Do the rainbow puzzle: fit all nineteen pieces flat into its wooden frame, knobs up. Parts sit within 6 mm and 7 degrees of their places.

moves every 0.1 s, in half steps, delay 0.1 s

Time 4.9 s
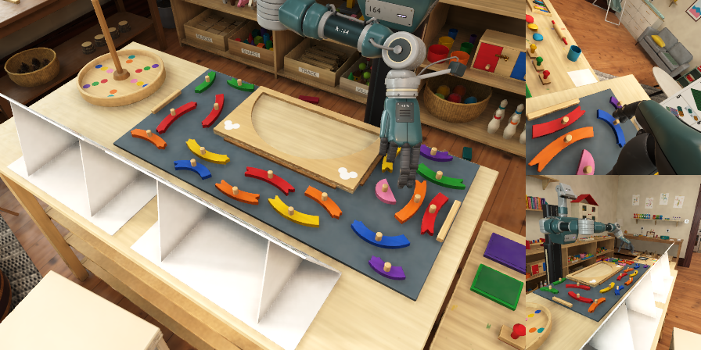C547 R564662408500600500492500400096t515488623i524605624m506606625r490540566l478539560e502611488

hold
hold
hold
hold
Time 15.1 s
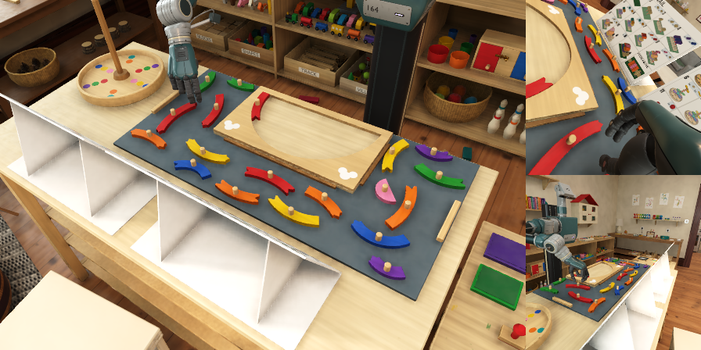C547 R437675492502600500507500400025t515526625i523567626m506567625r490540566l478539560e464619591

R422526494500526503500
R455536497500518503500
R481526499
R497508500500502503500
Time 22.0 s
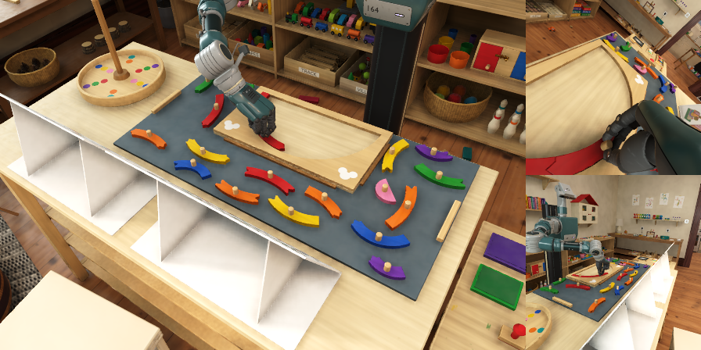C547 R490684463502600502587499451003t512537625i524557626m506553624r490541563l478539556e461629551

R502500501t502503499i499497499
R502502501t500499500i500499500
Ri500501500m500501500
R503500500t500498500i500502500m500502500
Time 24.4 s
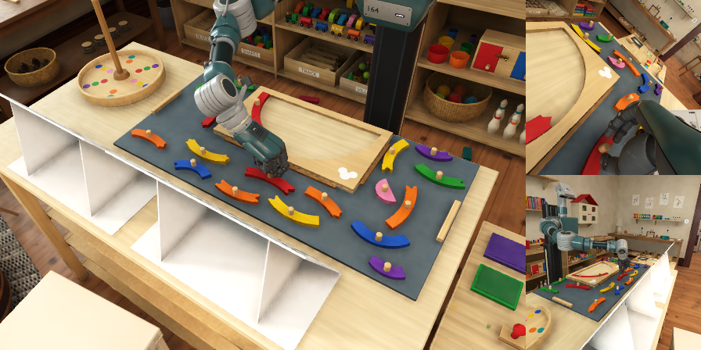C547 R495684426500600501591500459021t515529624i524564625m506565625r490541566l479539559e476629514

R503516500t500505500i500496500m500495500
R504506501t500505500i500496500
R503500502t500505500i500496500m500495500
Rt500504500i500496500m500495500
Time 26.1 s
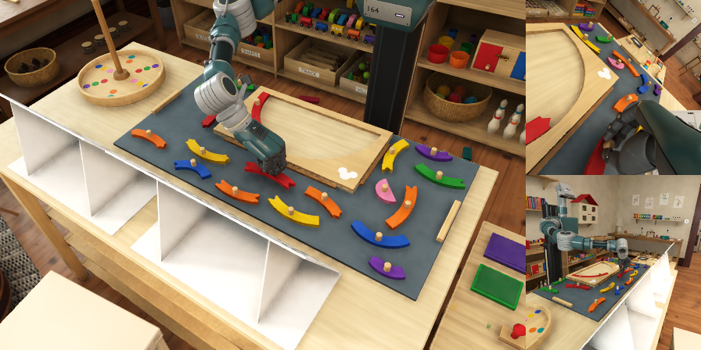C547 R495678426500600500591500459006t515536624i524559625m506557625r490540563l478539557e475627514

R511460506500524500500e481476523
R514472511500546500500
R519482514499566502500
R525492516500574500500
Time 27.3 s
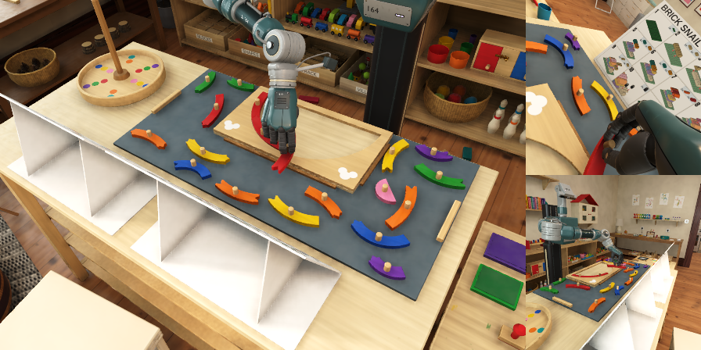C547 R507672435500600500472500404006t515536624i524559625m506557625r490540563l478539557e466615528

R530498517500590500500e534496433
R530500517503590500500
R529500519502590501500
R530500520502590501500e552506426
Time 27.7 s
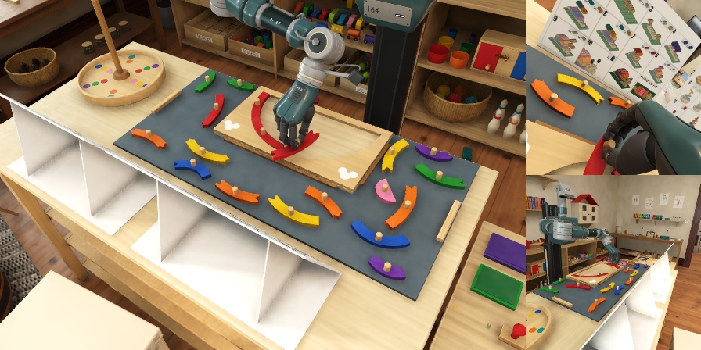C547 R513671439500600500419500441006t515536624i524559625m506557625r490540563l478539557e475615513

R530500520503586500500
R530500517503580500500
R522512514503562500500
R516526509503542500500
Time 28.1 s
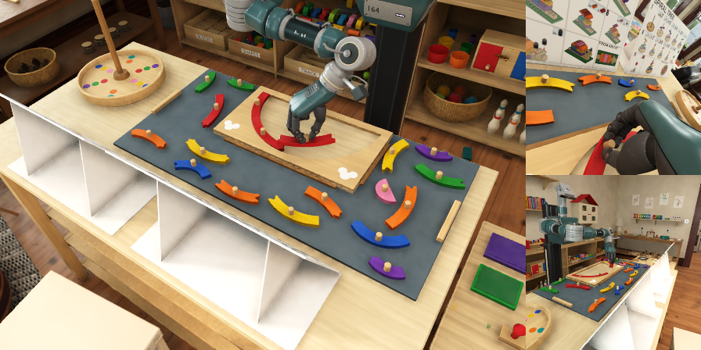C547 R518672442500600500400500494006t515536624i524559625m506557625r490541563l478539557e484620502

R508524506503522500500
hold
hold
hold
hold
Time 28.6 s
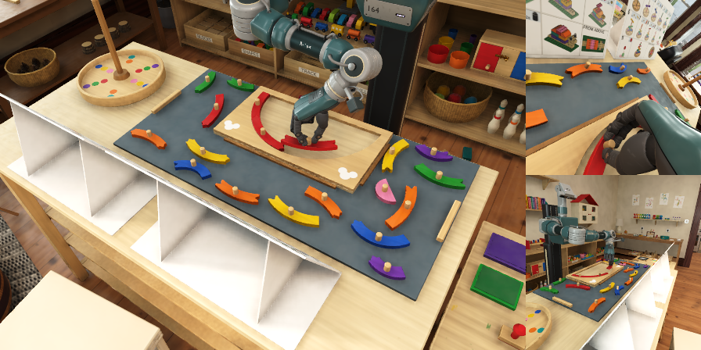C547 R519675443500600501400500504006t515536624i524559625m506557625r490540563l478539557e486622500

hold
hold
R502500501
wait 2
R502510501498502499500e501488498
R502520501497502498500e496484502
R502522501e501492498
R504522501e501498498
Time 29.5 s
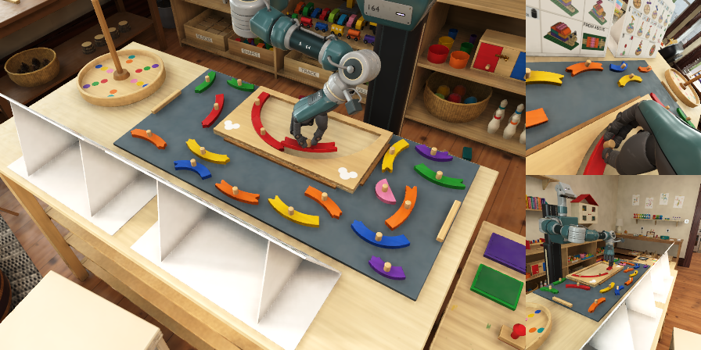C547 R519679443502600500400502505006t515536624i524559625m506557625r490541563l478539557e486620500

R503522500e501498498
R503522500e501498498
R500514500500502500500e501492498
R500508500e501490498
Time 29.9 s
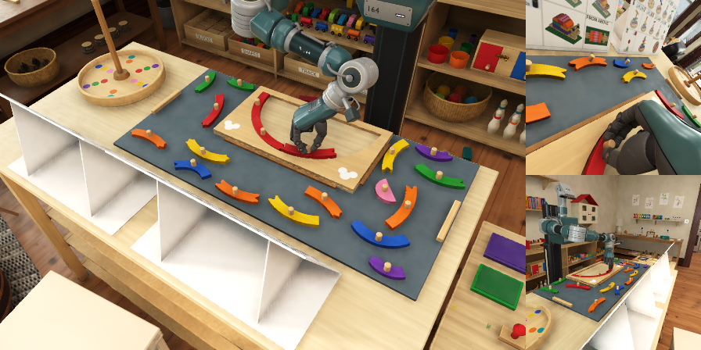C547 R519683443502600500400502505006t515536624i524559625m506557625r490541563l478539557e486620500

R497504500500502500500e501492498
R494502501500504500500
R494500501500504500500
R497498500500504500500
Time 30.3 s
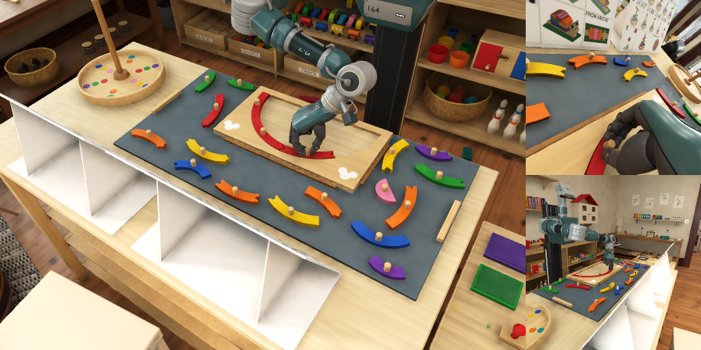C547 R518684443502600500400502507006t515536624i524559625m506557625r490541563l478539557e486618500

R500500500
hold
hold
R502502501t500502499i500499500r500500499
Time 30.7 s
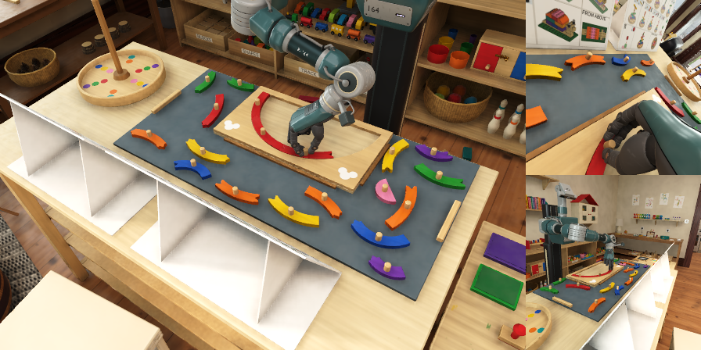C547 R517684443502600500400502509006t515536624i524558625m506557625r490541563l478539557e486618500

Rt500501500
Rt500499500i500501500m500501500r500500501
Rt500499500i500502500m500502500r500500501
R503494500t500498500i500503500m500503500e501490498
R503484500t500497500i500503500m500503500e502478497
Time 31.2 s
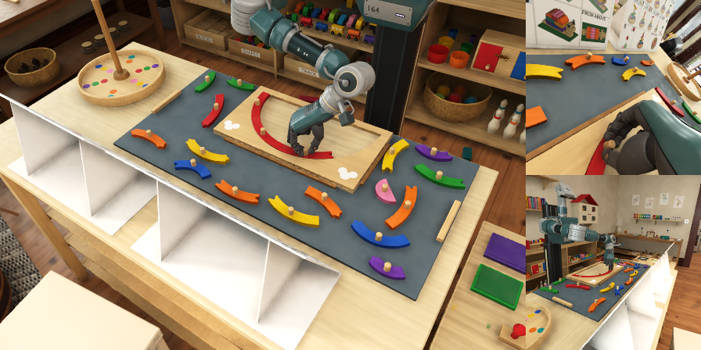C547 R517684443502600500400502509008t515536624i524559625m506558625r490540564l478539557e486618500

R503468500t500494500i500505500m500506500
R500460503500498500500r500500501l500500501e498462503
R492464511500492500500i500502500r500500502l500500502e488474513
R479472522500486500500e469490532
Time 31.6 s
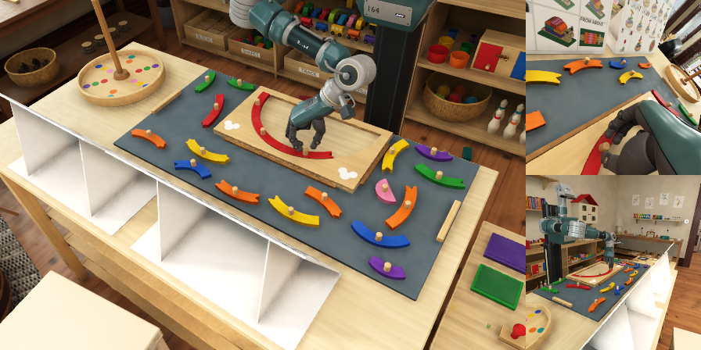C547 R517678443502600500400502507019t515530624i524565625m506564625r490540564l478539558e485611501

R455482541500472500500l501500501e445490561
R434488558500458500500e427480592
R422496572499450502500e422478619
R417498575499446502500e426482640
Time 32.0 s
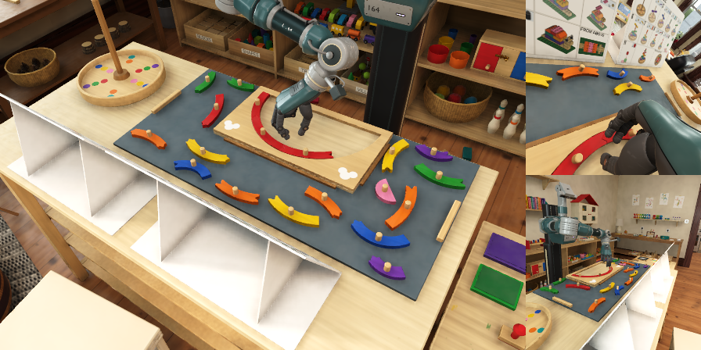C547 R505674453502600500401502483020t515529624i524565625m506564625r490540566l479539559e471607520

R416500577502444501500e435490658
R416498577502444501500e450498672
R414498579499444502500e470508682
R414498579499444502500e489514686
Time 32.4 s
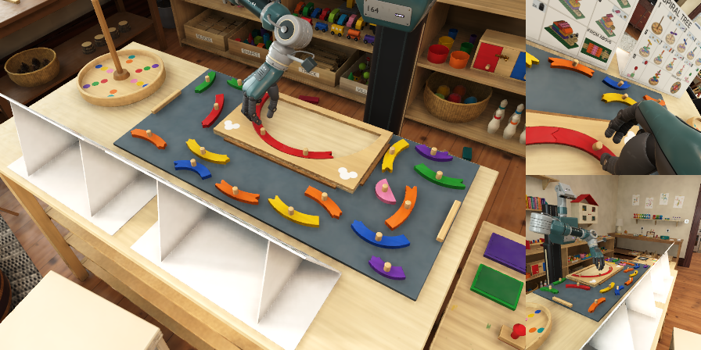C547 R486675470502600501417502444020t515529624i524565625m506564625r490540566l479539559e460607556

R413500577499446502500e509520679
R413500577499446502500e527524665
R418504574500448500500
R428508566500452500500
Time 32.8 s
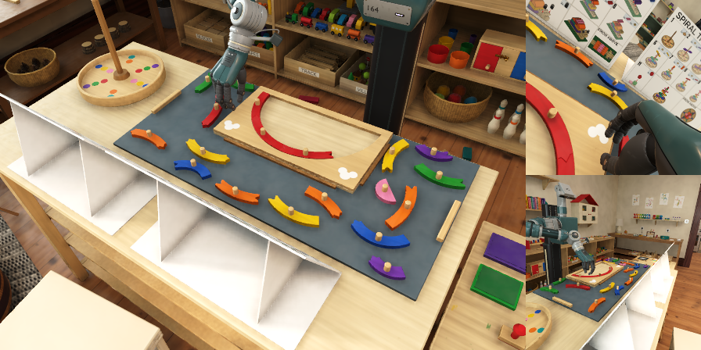C547 R467675486501600500446501416020t515529624i524565625m506564625r490540566l479539559e464611591

R447522548499464502500
R469534529499478502500
R486526512
R498508503
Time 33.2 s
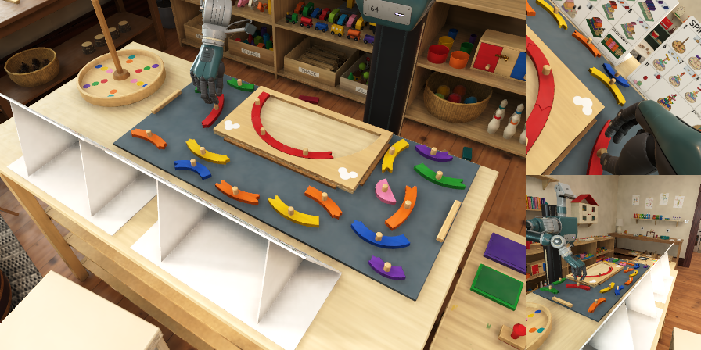C547 R457679495501600500466500406020t515529624i524565625m506564625r490540566l479539559e468614599

hold
hold
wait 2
R503498500500498500500
hold
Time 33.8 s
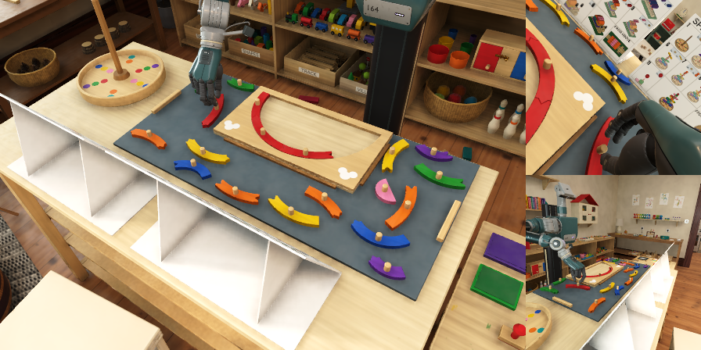C547 R456680495501600500467501406020t515529624i524565625m506564625r490540566l479539559e468614599

hold
R504508501
R504520501
R503524502
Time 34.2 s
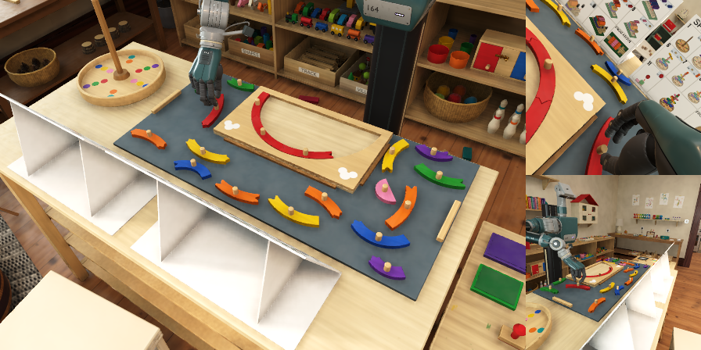C547 R456681495501600500468501405020t515529624i524565625m506564625r490540566l479539559e468614599

R503524502t500503500i500499500m500498500
R503516500t500505500i500497500m500496500
R503508500t500505500m500496500
Rt500505500i500497500m500496500
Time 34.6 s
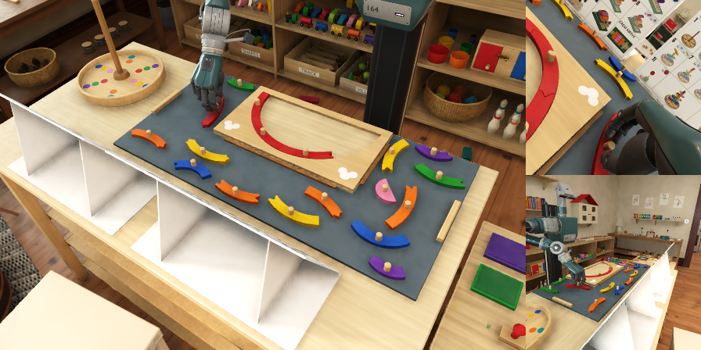C547 R457686495501600500468501405015t515532624i524563625m506562625r490540566l479539559e467615598

Rt500504500i500497500m500496500
Rt500504500i500496500m500496500
Rt500505500m501500500
Rt500500499i500496501m500501500
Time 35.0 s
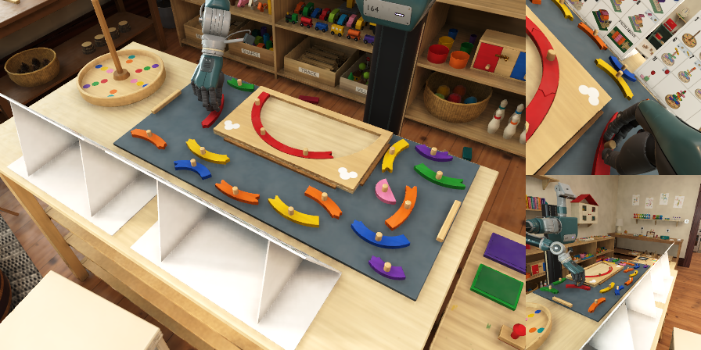C547 R457686495501600500467501405007t515536625i524559625m506558626r490540566l479539559e467615598

Ri500498501
Rt500504499i499500499m499496499r500500499
Rm500497499r500500498l500500499
R502498501l500500498
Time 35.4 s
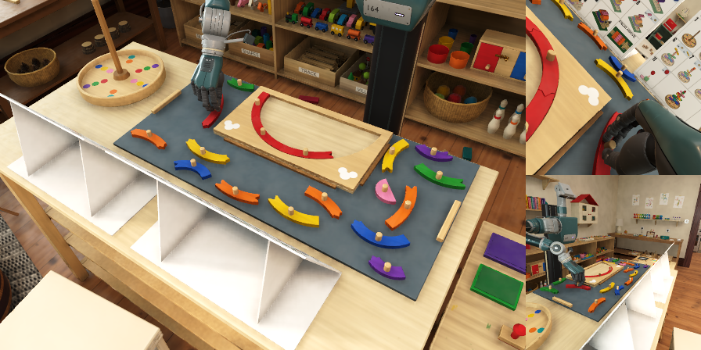C547 R457686495501600500467501405006t515537624i524558625m506558625r490540565l479539559e467615598

R503488500i500499500r500500498
R503476500
R503458500l500500499
R506444499
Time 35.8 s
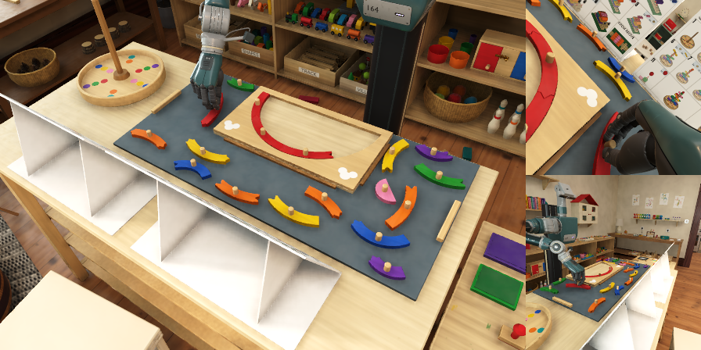C547 R456683495501600500467501406006t515537625i524558625m506559626r490540563l479539557e468615599

R518446493500504500500
R533458482500508500500
R563472465500514500500
R590484449500522500500e475480437
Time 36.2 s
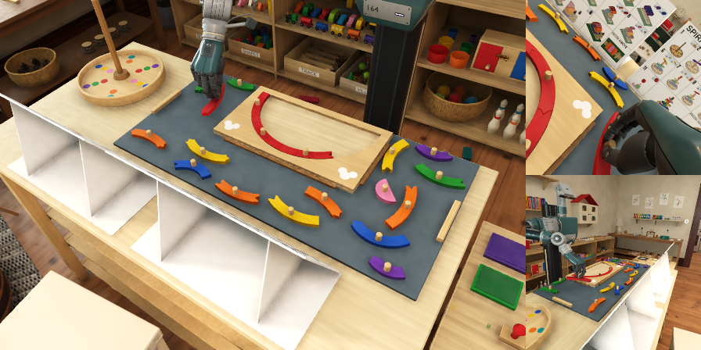C547 R461673493501600500463500407006t515537625i524558625m506559626r490540563l478539557e466613596

R608494441500526500500e469472405
R616496437500528500500e468470379
R621498438498528499500e476476358
R622498439498530499500e489480337
